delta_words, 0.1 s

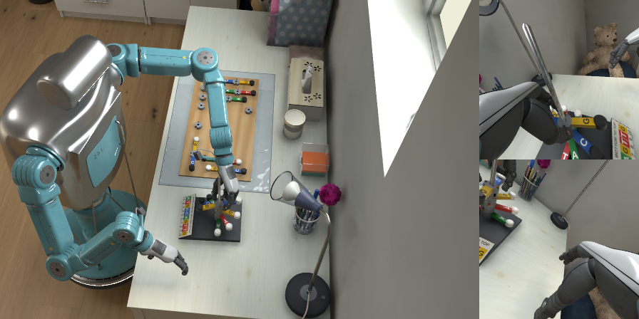R -171 1511 652, 0 100 0, 94 0 -34, 96, tips 15 -12 123, 21 106 124, 4 106 125. L -13 1501 867, -31 91 -29, -68 0 73, 22, tips 15 -21 124, 15 -73 126, 6 -43 73. Base. Camera 1630, 3 82 57, 100 -3 0

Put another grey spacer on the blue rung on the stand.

R right 0 L right 13 up 21 away 15 open 1t500500500i500499500m500499501 B500500500
